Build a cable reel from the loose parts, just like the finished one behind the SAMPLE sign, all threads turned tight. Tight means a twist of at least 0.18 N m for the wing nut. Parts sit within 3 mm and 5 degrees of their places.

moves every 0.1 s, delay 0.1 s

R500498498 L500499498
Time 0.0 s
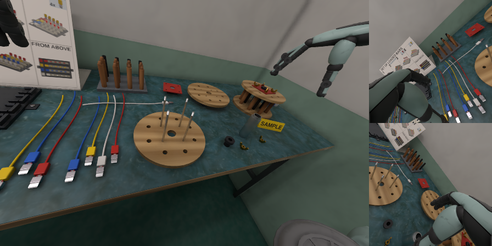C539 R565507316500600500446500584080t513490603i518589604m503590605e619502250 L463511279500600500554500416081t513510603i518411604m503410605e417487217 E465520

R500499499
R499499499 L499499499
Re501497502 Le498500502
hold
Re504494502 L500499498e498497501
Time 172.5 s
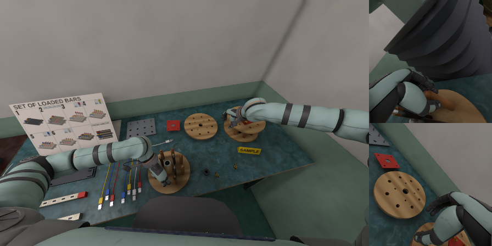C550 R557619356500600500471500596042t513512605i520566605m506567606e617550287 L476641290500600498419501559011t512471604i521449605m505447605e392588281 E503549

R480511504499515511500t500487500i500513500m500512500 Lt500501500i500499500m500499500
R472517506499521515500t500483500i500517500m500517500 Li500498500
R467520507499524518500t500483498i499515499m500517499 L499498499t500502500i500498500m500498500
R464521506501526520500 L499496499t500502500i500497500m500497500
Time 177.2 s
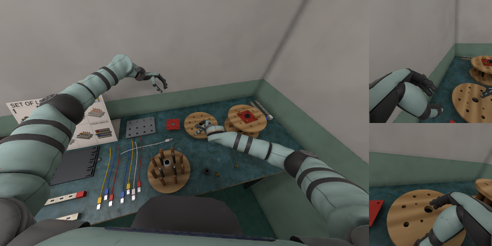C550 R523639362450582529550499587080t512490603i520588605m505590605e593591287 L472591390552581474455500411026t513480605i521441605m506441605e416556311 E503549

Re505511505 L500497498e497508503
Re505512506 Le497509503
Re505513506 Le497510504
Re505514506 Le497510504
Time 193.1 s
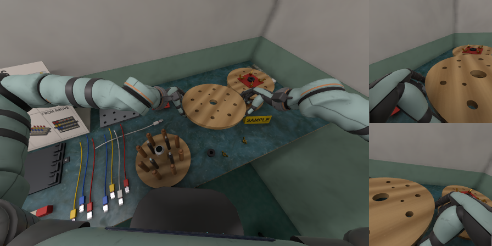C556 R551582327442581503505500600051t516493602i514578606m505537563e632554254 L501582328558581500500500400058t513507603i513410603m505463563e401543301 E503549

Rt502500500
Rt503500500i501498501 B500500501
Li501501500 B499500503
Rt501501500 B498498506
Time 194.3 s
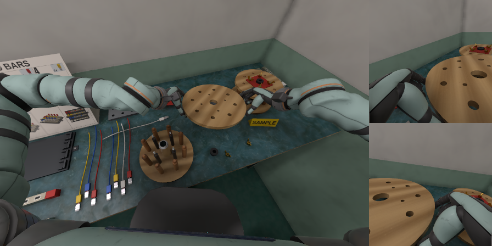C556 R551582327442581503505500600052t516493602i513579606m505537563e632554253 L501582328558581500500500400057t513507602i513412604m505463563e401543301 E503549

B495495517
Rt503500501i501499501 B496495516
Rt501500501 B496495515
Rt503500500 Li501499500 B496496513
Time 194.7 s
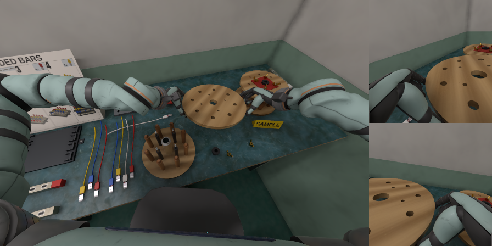C556 R551582327442581503505500600053t515493603i513580606m505537563e632554253 L501582328558581500501500400057t513507602i513412604m505463563e401543301 E503549

Rt502501500 B497497511
Rt503501500 B497497510
B498497508
Rt503501500i502498500 B499498505
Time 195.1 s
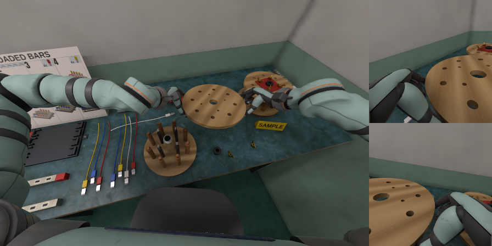C556 R551582327442581503505500600053t515493603i513581606m505537563e632554253 L501582328558581500500500400058t513507602i513410603m505463563e401543301 E503549

hold
Ri502499500 Li501501501 B499500501
B499500503
Li502502501 B498499505
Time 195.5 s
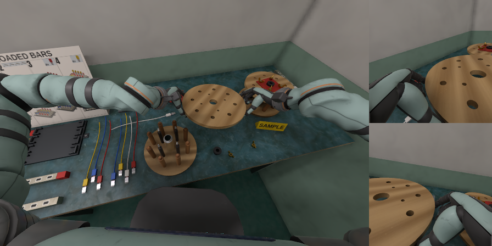C556 R551582327442581503505500600052t516494603i514580606m505537563e632554253 L501582328558581500500500400057t513507602i513410603m505463563e401543300 E503549

Rt502500500i501499500 B498497508
B497496510
B497496512
Ri501498501 B496496514
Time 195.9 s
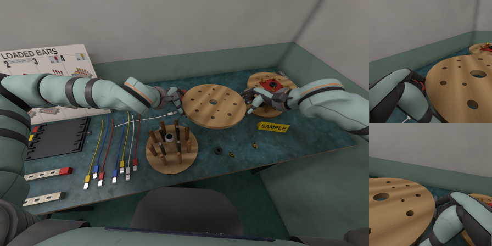C556 R551582327442581503505500600052t516494603i513580605m505537563e632554253 L501582328558581500500500400057t513507602i513410604m505463563e401543301 E503549

Li501502501 B496496515
Ri501497501 B495495516
B495495517
Li501502501 B495495517
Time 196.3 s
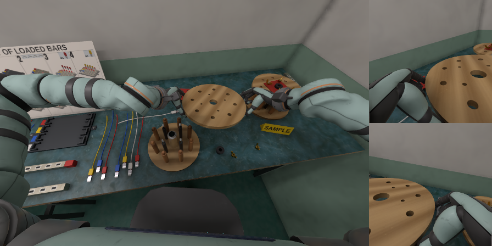C556 R551582327442581503505500600052t515494603i513580606m505537563e632554253 L501582328558581500500500400057t513507602i513411604m505463563e402543301 E503549

B496495516
B496495515
B496496514
Ri501498500 B496496512
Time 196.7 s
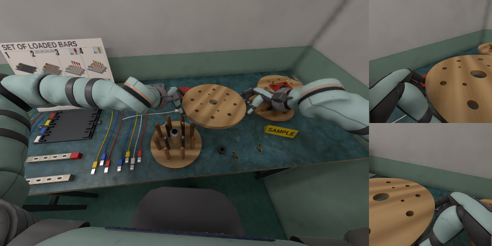C556 R551582327442581503505500600052t515494603i513580606m505537563e632554253 L501582328558581500500500400057t513507602i513411604m505463563e401543301 E503549

Li501503501 B497497510
B498497509
B498498506
B499499503
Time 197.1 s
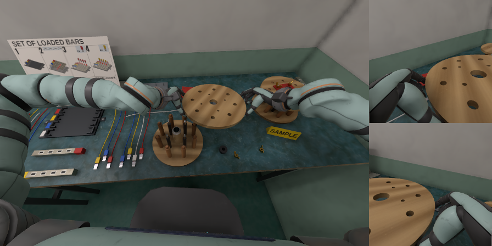C556 R551582327442581503505500600052t515494603i513579606m505537563e632554254 L501582328558581500500500400057t513507602i513412604m505463563e401543301 E503549

Ri501498501
Li501501501 B499499502
B498499505
Ri501497501 B498498507
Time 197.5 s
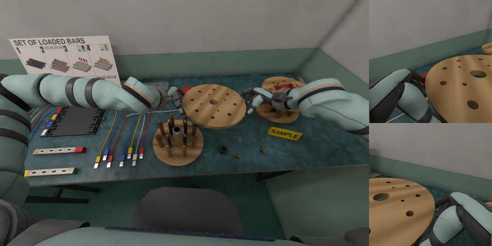C556 R551582327442581503505500600052t515494603i513580606m505537563e632554253 L501582328558581500500500400057t513507602i513411604m505463563e401543300 E503549

B498497509
B497496512
Ri502498500 B496496514
B496496515
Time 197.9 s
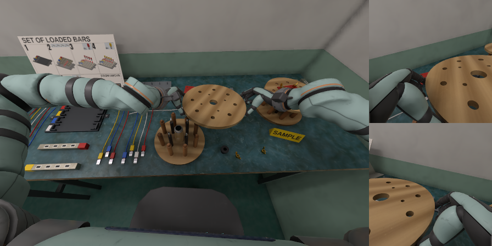C556 R551582327442581503505500600052t515493603i513580606m505537563e632554253 L501582328558581500500500400057t513507602i513411604m505463563e401543301 E503549

Ri502499500 B496495515
B495495516
B495495517
B495495516
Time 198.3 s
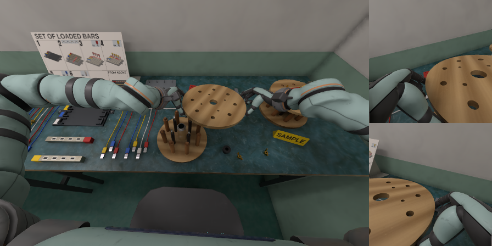C556 R551582327442581503505500600052t515493603i513580606m505537563e632554253 L501582328558581500500500400057t513507602i513411604m505463563e401543300 E503549

B495495515
B496495515
B497496513
Li501501500 B497497511
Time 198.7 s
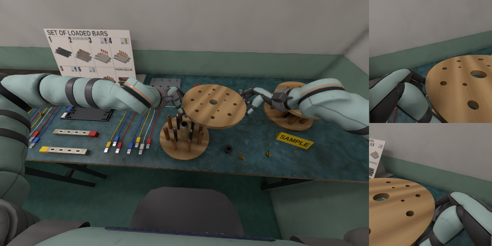C556 R551582327442581503505500600052t515493603i513580606m505537563e632554253 L501582328558581500500500400057t513507602i513411604m505463563e401543301 E503549

R498498499i502498501 B497497509
B498498507
Ri501497501 B499499504
hold
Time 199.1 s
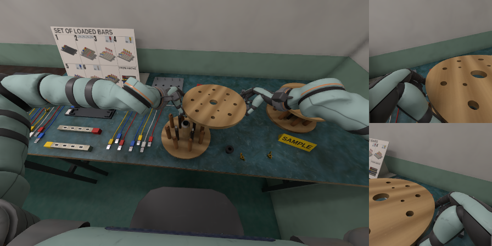C556 R551582327442581503505500600052t515493603i513580606m505537563e632554254 L501582328558581500501500400057t514507602i513412604m505463563e401543301 E503549

Ri501498500 B499499502
Li501500500 B499499504
B498498506
Ri502499500 Li502499500 B498497508
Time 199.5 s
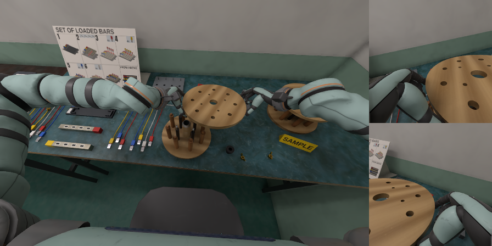C556 R551582327442581503505500600052t515493603i513579606m505537563e632553253 L501582328558581500501500400057t514507602i513412604m505463563e401543301 E503549

B497497511
B496496513
B496495514
Ri501498501 B496495515
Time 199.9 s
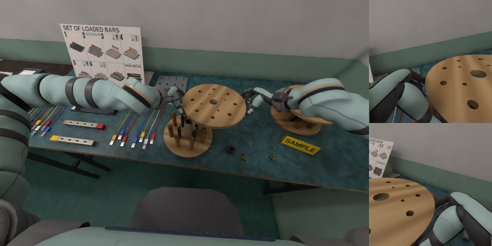C556 R551582327442581503505500600052t516494603i513580605m505537563e632553253 L501582328558581500500500400057t514507602i513410604m505463563e401543301 E503549

B495495516
Ri501497501 B495495517
B496495517
B496495516
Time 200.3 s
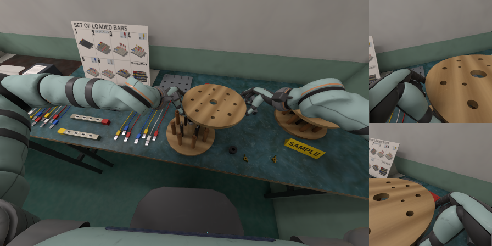C556 R551582327442581503505500600052t516493603i513580606m505537563e632554253 L501582328558581500500500400057t514507602i513410604m505463563e401543301 E503549

Li501501500 B496496515
B496496514
Li501501500 B496496512
B497497510
